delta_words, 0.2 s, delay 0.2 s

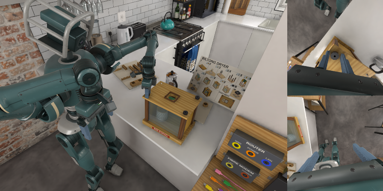R -155 461 392, 0 100 0, -47 0 -89, 110. L 22 644 770, -1 100 -1, 25 1 97, 34. Base. Camera 899, 0 65 76, 100 0 0

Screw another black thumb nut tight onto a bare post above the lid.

R right 0 L right 0 close 8
